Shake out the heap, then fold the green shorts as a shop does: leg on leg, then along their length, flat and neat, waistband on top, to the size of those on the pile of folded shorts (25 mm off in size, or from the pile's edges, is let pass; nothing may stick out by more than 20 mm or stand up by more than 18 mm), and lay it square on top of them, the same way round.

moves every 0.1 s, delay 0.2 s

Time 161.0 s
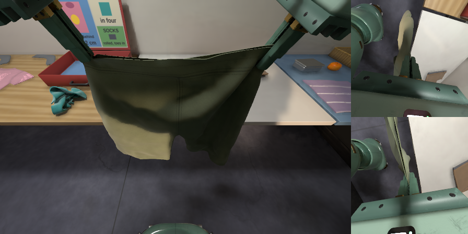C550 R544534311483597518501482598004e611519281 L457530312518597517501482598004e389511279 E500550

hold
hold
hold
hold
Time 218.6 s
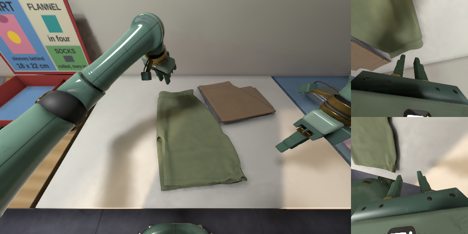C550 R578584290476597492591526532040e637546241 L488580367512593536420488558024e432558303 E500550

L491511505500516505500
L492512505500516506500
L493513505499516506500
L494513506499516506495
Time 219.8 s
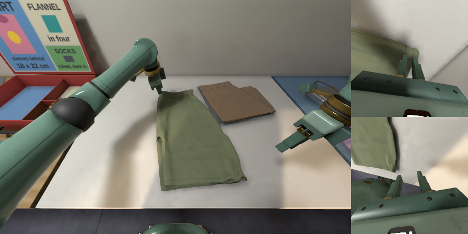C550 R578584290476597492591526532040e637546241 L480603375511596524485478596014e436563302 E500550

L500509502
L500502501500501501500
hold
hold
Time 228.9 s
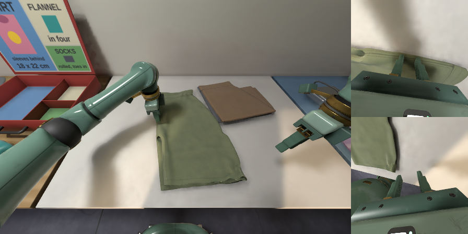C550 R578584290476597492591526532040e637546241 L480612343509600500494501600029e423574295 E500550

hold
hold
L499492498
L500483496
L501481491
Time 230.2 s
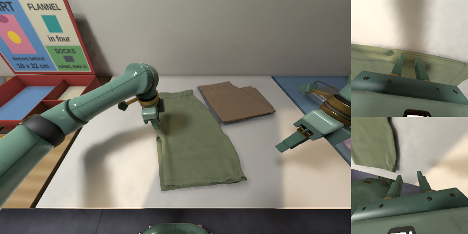C550 R578584291476597492591526532040e637546241 L481607325508600501494500600029e414572294 E500550

hold
L500500499
hold
hold
hold
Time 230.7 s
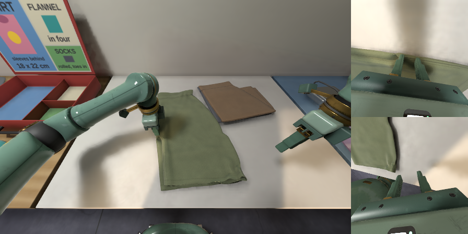C550 R578584291476597492591526532040e637546241 L481611324508600500494500600029e414574293 E500550

L500501500
L500503500
L500505499
L500505499
L500505499
L500506500
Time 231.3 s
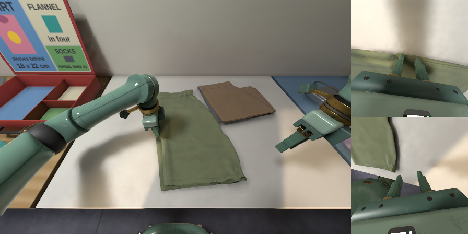C550 R578584291476597492591526532040e637546241 L481612324508600500494500600029e414575292 E500550

L500508500
L500499499
hold
L500501500
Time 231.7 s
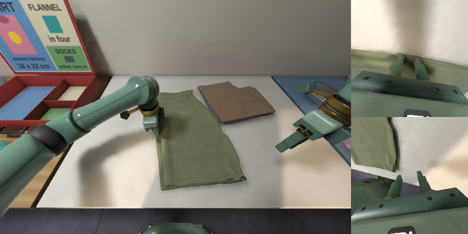C550 R578584291476597492591526532040e637547241 L481613324508600500494500600029e414575293 E500550

hold
hold
hold
R496499503501496500503 L499497499
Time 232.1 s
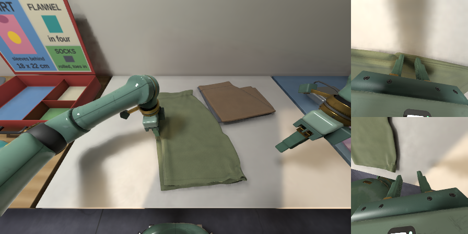C550 R578584291476597492591526532040e637547241 L481612324508600500494500600029e414575292 E500550

R492499506503492500507 L499493499500500500503
R488501510504488500500 L500490499500500500503
R485501511505485500505 L501486499
R483501513505484500500 L501486499
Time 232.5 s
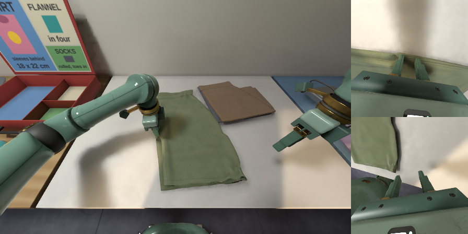C550 R576584292476597492588525540047e635550246 L481611324508600500494500600032e414573293 E500550

R483501513505483499505 L501488498
R482502514506483499500 L502490498
R482502514506484500506 L502492498500500499511
R482503513505483500500 L503495497
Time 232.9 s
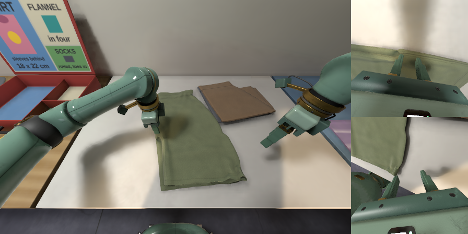C550 R569585298479598494576520562057e631554257 L482605323508600500494500600032e414569295 E500550

R481504513504483499506 L503497497500500499508
R480505514504483499500 L504497497
R480506514505483499506 L505497497500500499508
R480507514505484499500 L506497496
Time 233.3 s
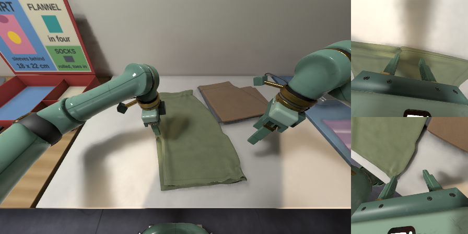C550 R560587305481598495557515581069e625556268 L483603322509600500494500600051e414568295 E500550

R479509514505484499507 L506498496500500499509
R479510514505483499500 L506498496
R479511513504483499506 L507498495500500499508
R479512513504483499500 L508498495
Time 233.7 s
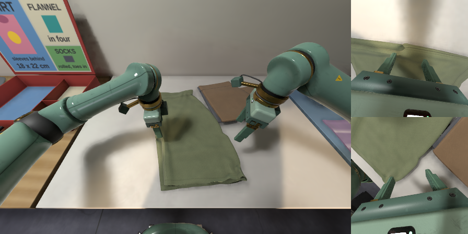C550 R551591311484599497535508593082e618557276 L486602321511599500494501600068e415568296 E500550

R479514512505483499503 L507500495500500499511
R480519511504485499500 L507504496e505509498
R481523509502486499500 L508508496500500499505
R485522507501489499500 L507510496
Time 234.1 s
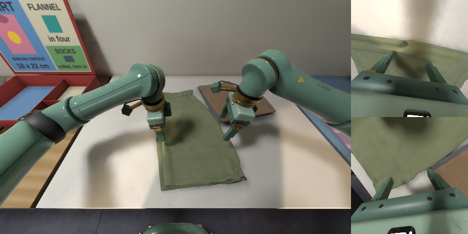C550 R542597317487599500509502600091e610559283 L489602319512599500494501600087e417569296 E500550

R489518505501492500500 L505509496
R494510502
R498503500501499500503 L501501499
hold
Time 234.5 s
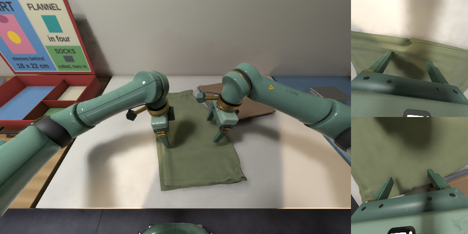C550 R536606320488599499494501600091e605562286 L492606317513599500494501600092e419572295 E500550

hold
hold
hold
R500500499 L500501499
R500503499 L500503500
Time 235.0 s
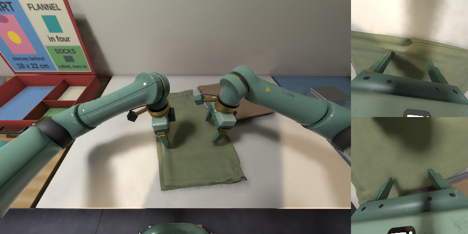C550 R536606320488599499494500600094e605562286 L492606318513599500494501600092e419572295 E500550

R500505500 L500505500
R500505500 L500505499
R500505499 L500505499
R500505499 L500505499
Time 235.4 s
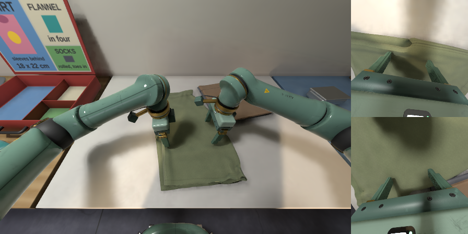C550 R536608320488599499494500600094e605563286 L492608318512599500494501600092e419573295 E500550

R500505499 L500505499
R500505500 L500505500
R500504500 L500504500
L500502500
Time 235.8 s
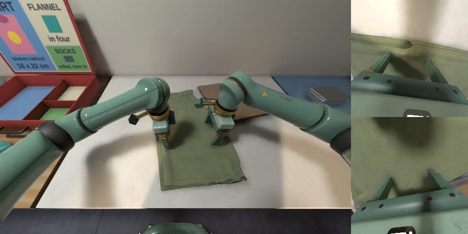C550 R536611320488599499494500600094e605565285 L492611318512599500494501600092e419575294 E500550

hold
L500500499
hold
hold
R500500499
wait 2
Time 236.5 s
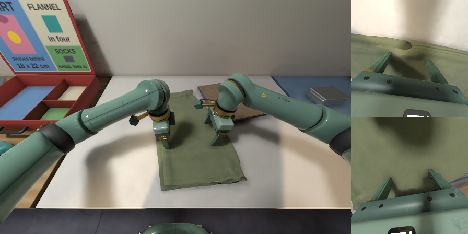C550 R536611320488599499494500600094e605565285 L492612318513599500494501600092e420576293 E500550

R500499500500500500497
R500500500500500500508 L499500499
R500502500 L500502499
R499503499 L500503499
R499503499 L500503499
